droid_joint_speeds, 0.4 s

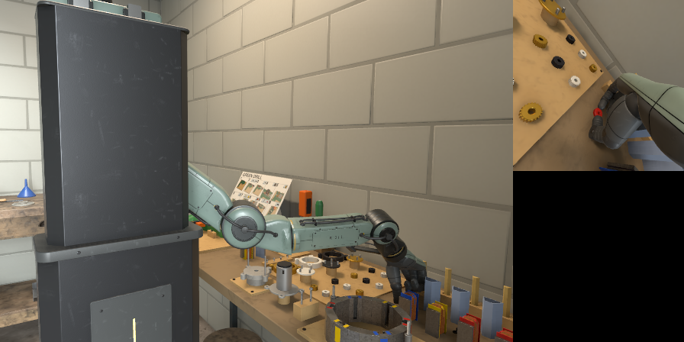R joints 117 45 48 17 -58 -44, -218 -718 -7, -17 -5 -98, 16 -99 2, 7, tips 22 38 129, 24 74 130, 8 53 89, -13 49 80. Torso joints 644. Base. Camera -748 150 431, 82 -56 -9, -57 -82 1

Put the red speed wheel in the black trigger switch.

[0.00, 0.00, 0.00, 0.00, 0.00, 0.00, 1.00, 0.008, 0.061, -0.037, 0.012, -0.056, -0.039, 0.000, -0.003, -0.010, 0.000, 0.000, -0.010, 0.000, 0.000, 0.000, 0.000]
